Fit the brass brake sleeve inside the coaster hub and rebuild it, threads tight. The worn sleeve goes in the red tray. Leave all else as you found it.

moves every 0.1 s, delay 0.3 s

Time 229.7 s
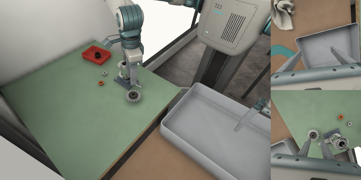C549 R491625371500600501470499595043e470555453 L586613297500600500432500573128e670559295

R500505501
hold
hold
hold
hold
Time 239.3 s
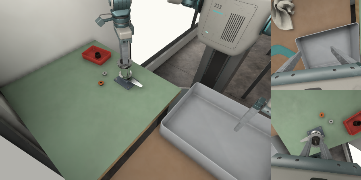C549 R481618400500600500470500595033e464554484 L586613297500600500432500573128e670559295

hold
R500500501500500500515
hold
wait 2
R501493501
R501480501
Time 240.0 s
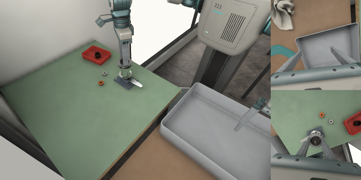C549 R481619400500600500470500595048e464554484 L586613297500600500432500573128e670559295

R501466501500500500506
R500456501
R494458504
R482468509
R468487515e500498515
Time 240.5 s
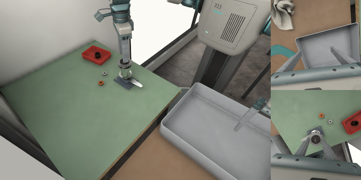C549 R481612400500600500470500595054e465552484 L586613297500600500432500573128e670559295

R455509521e498508522
R449529524e496519525
R451545523
R458555520500500501500
R466563516
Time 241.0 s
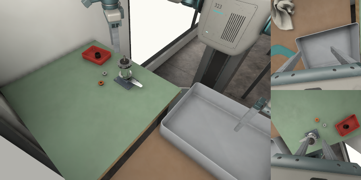C549 R470604405500600500470500595054e466548488 L586613297500600500432500573128e670559295

R474567513
R482569510e497531507
R489562506
R495550503
R499533501
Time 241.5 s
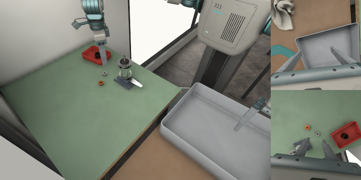C549 R453630412500600500470500595054e463562496 L586613297500600500432500573128e670559295

R500517501
hold
R501500501
hold
hold
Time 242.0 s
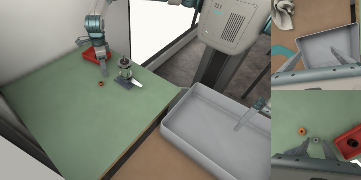C549 R451647413500600500470500595054e463570497 L586613297500600500432500573128e670558295

R501505500
R501510500
R501512500
R500509500
R500505501
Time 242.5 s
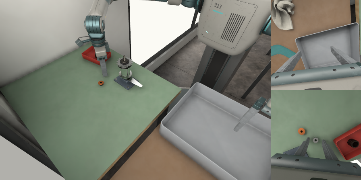C549 R451648413500600500470500595054e463571497 L586613297500600500432500573128e670558295

R501502501
hold
R501500501
hold
R500499501500500500460
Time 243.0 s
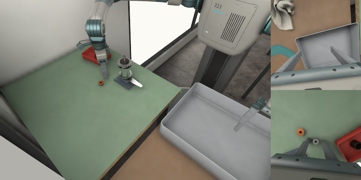C549 R451652413500600500470500595054e463573497 L586613297500600500432500573128e670558295

R501499501500500500460
R501499500500500500460
R501499500
hold
hold
hold
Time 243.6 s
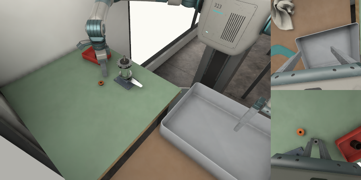C549 R451652413500600500470500595025e463573497 L586613297500600500432500573128e670558295

hold
R501486501499496500500
R501471501499491500500
R504451499500482500500
R508438498500475500500e501473495
R514430495501468500500e502468492
R520429492500464500500e503467490
R529432488500461500500
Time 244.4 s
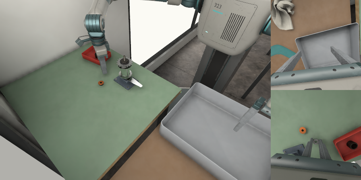C549 R451646413500600499464501593025e463570498 L585613297500600500432500573128e670558295

R536437485500461500500
R545445482501463500500
R551456480501467500500
R551474480500474500500
R545492482500482499500e502491474
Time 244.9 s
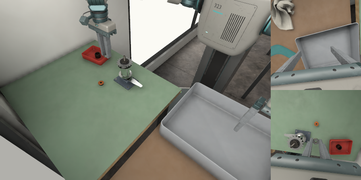C549 R461615409500600499420500560025e464556494 L586613297500600500432500573128e670559295

R531509488500490499500
R517518494
R506516499
hold
hold
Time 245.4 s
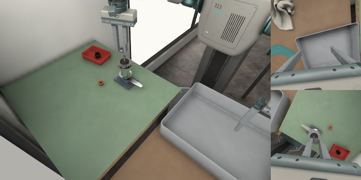C549 R479604401500600500404500528025e465550484 L586613297500600500432500573128e670559295

hold
R501503501
R501507501
R500513502
R500516502
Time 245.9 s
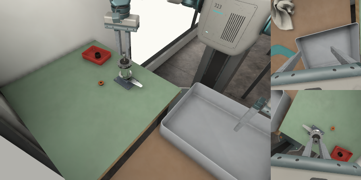C549 R482609400500600500403500526025e465552483 L586613297500600500432500573128e670559295

R501516501
R501512501
hold
R501502501
hold
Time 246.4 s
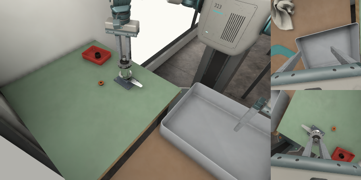C549 R482615400500600500403500526025e464555483 L586613297500600500432500573128e670559295

hold
R501501501500524500500
R501501501500547500500e501494499
R501501501499565500500
R501501501499569500500
R501501501499571500500e502492499
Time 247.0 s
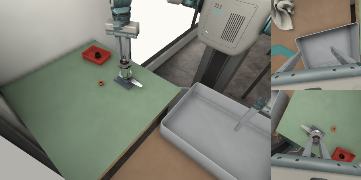C549 R482616400500600500405500531025e464555483 L586613297500600500432500573128e670559295

R501501501500571499500
R501501501500571499500
R501500501500571500500
R501500501499571500500e502491499
R501500501499572500500
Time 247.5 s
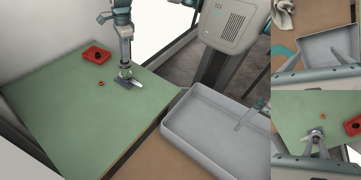C549 R482616400499600500464500593025e465551484 L586613297500600500432500573128e670559295

R501500501500571500500
R501500502500571500500e502492500
R501500502500570500500
R501500502500570500500e503489499
R501500502500570500500
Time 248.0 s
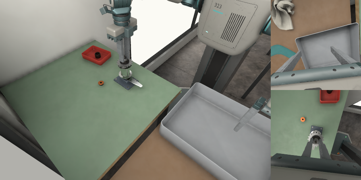C549 R482616400500600500572500570025e466548483 L586613297500600500432500573128e670558295

R501500501500571500500
R501500501500571500500e504489497
R501500501500572500500
R501500502500573500500
R501500502500574500500
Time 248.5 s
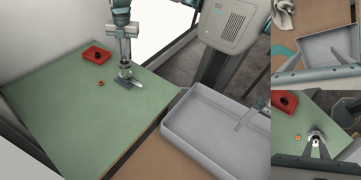C549 R482616400500600500596500473025e467544484 L586613297500600500432500573128e670558295

R501500502500574500500e504488498
R501500501500574500500
R501500501500574500500
R501500501500574500500e506485496
R501500501500567500500
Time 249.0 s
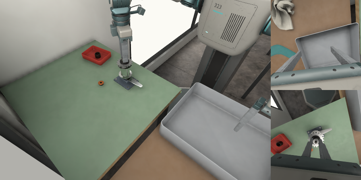C549 R482616400500600500521500402025e469539484 L586613297500600500432500573128e670559295

R501500501500545500500
hold
hold
hold
hold
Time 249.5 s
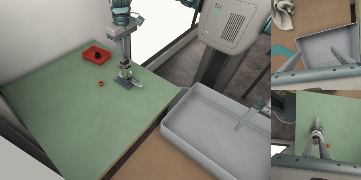C549 R482616400500600500428500430025e471532484 L586613297500600500432500573128e670558295

R501500501500500500510
hold
hold
hold
R500498501500492500500
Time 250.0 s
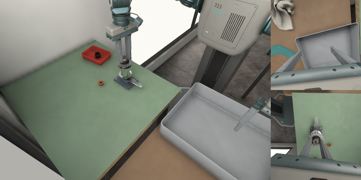C549 R482616400500600500425500434034e471532483 L586613297500600500432500573128e670558295

R500498501500470500500
R500499502500448500500
R500500502500433500500e495513498
R501500502500428500500
R501499501500426500500
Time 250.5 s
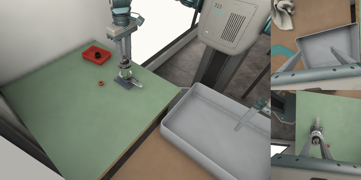C549 R482616400500600500438500421035e471533483 L586613297500600500432500573128e670558295

R501499501500426500500
R500499501500426500500e495514498
R500499501500427500500
R500499501500427500500
R500500501500427500500e496512499
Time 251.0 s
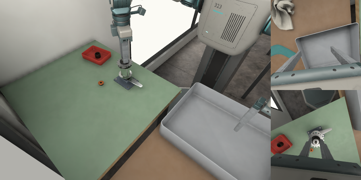C549 R482616400500600501540500408035e468539484 L586613297500600500432500573128e670558295

R500500501500426500500
R501499501500427500500
R501499501500428500500e497511499
R501499501500429499500
R500499501500429499500
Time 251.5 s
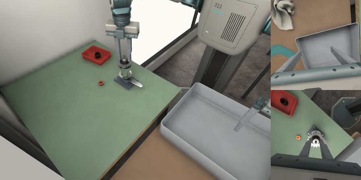C549 R482616400499600501600501493035e467544484 L586613297500600500432500573128e670558295

R500499501500430500500e498509498
R500500501500430500500
R501499501500430500500
R501499501500430500500e498509498
R500499501500430500500
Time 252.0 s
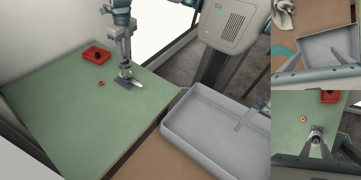C549 R482616400500600500555500584035e466549484 L586613297500600500432500573128e670558295

R500500501500430500500
R501499501500430500500e498509498
R501500501500430500500
R501499501500430500500
R501500501500444500500
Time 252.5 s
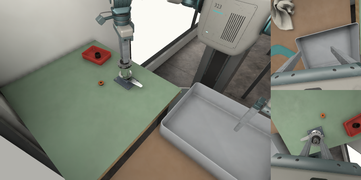C549 R482616400500600500465500594035e465552484 L586613297500600500432500573128e670559295

R500499501500465500465
R500499501500484500500
R501499501
hold
hold
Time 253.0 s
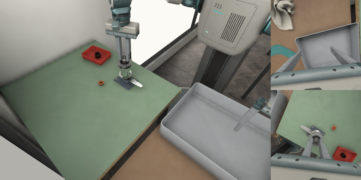C549 R482616400500600500404500528025e464556483 L586613297500600500432500573128e670558295

R501499501500515500500e501495499
R501499501500537500500
R501499501500557500500
R501499501500567500500e501493500
R501499501500570500500
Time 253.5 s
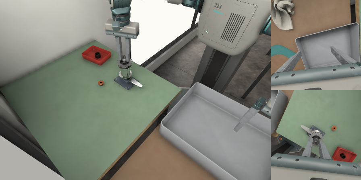C549 R482616400500600500406500534025e464556483 L586613297500600500432500573128e670558295

R501499501500571500500
R501499501500571500500e502491499
R501499501500570500500
R501499501500570500500
R501499501500570500500e502492498
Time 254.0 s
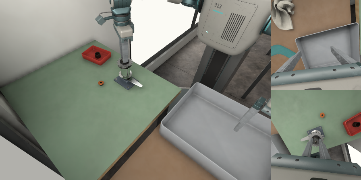C549 R482616400500600500467500594025e465553484 L586613297500600500432500573128e670558295

R501499501500571500500
R501499502500571500500e503489498
R501499502500571500500
R501499502500570500500
R501499502500570500500e503490497
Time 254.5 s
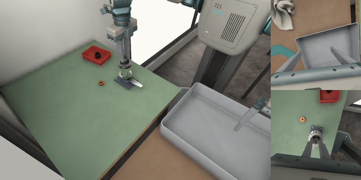C549 R482616400500600500573500568025e466549484 L586613297500600500432500573128e670558295

R501499502500570500500
R501499502500571500500
R501499502500572500500e504488497
R501499502500573500500
R501499502500573500500
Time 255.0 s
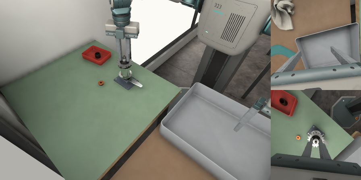C549 R482616400500600500596500471025e467544484 L586613297500600500432500573128e670558295

R501499502500574500500e504488497
R501499501500574500500
R501499501500574500500
R501499501500574500500e506486497
R501499501500572500500
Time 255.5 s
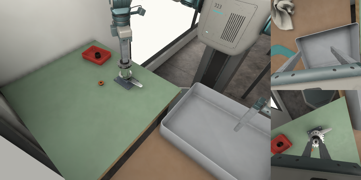C549 R482616400500600500518500402025e468539484 L586613297500600500432500573128e670558295

R501499501500554500500
R501499501500530500500
R501499501500511500500
hold
hold
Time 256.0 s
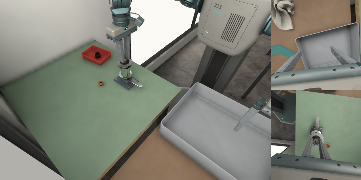C549 R482616400500600500428500430025e471533483 L586613297500600500432500573128e670559295

R501499501500500500510
hold
hold
hold
R500499501500498500500
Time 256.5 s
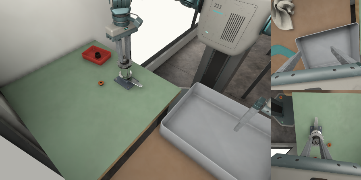C549 R482616400500600500425500434035e471533483 L586613297500600500432500573128e670559295

R500499502500480500500
R501499502500456500500
R501500502500437500500e494513500
R501500501500429500500
R500499501500427500500
R500500501500427499500e495514499
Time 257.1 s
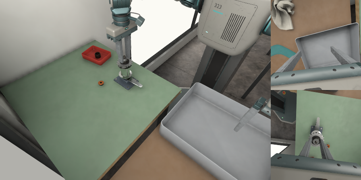C549 R482616400500600500440500420035e470534483 L586613297500600500432500573128e670559295

R500499501500427499500
R500499501500427500500
R500499501499426500500e496513499
R501500501499426500500
R500499501500426500500
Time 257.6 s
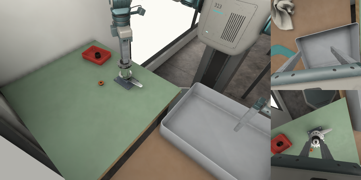C549 R482616400500600501531501405035e468540483 L586613297500600500432500573128e670558295

R501499501500427500500e497511498
R500499501500428500500
R500499501500429500500
R501500501500429500500e497511498
R501499501500430500500
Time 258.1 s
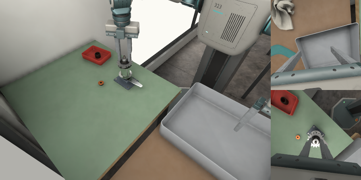C549 R482616400500600501600500495035e467545484 L586613297500600500432500573128e670559295

R501500501500430500500
R500499501500430500500e498509498
R500500501500430500500
R500499501500430500500
R501499501500430500500e498509498
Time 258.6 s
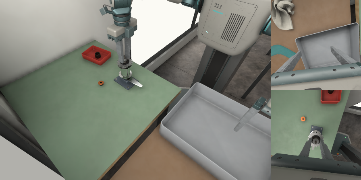C549 R482616400499600500553500585035e465549484 L586613297500600500432500573128e670559295

R501499501500430500500
R501500502500430500500
R500499501500430500500e498509498
R500499501500436500500
R500499501500456500500
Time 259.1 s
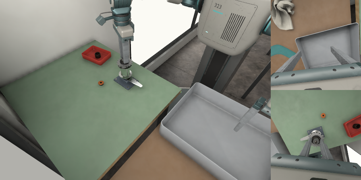C549 R482616400500600499453500588035e465553484 L586613297500600500432500573128e670559295

R501500501500476500465
hold
hold
R501499501
R501499501500507500500
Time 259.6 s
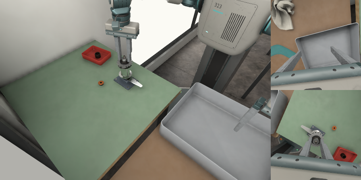C549 R482616400501600500404501528030e464556483 L586613297500600500432500573128e670558295

R501499501500528500500e501495499
R501499501500550500500
R501499501500565500500
R501499501500569500500e502492498
R501499501500570500500
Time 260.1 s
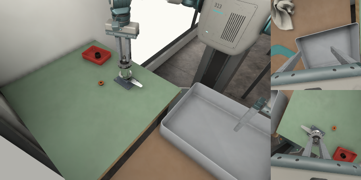C549 R482616400500600500406501535025e464556484 L586613297500600500432500573128e670558295

R501499501500570500500
R501499501500571500500e502491498
R500499501500571500500
R501499501500571500500
R501499502500570500500e502492498
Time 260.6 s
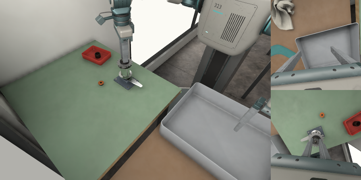C549 R482616400500600499479501598025e465552484 L586613297500600500432500573128e670559295

R501499502500570500500
R501499502500570500500e503489497
R501499502500571500500
R501499502500571500500
R501499502500571500500e503490497
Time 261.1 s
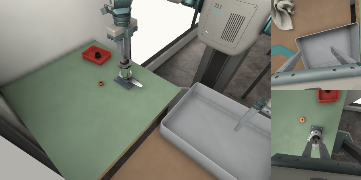C549 R482616400499600500574501567025e466548484 L586613297500600500432500573128e670558295

R501499502500570500500
R501499502500570500500
R501499502500570500500e504489497
R501499502500571500500
R501499502500572500500
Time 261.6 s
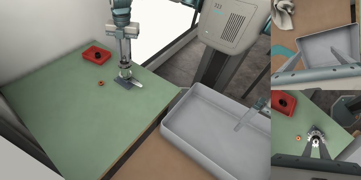C549 R482616400500600500595500468025e467544484 L586613297500600500432500573128e670558295

R501499502500573500500e504488498
R501499502500574500500
R501499501500574500500
R501499501500574500500e506485497
R501499501500565500500
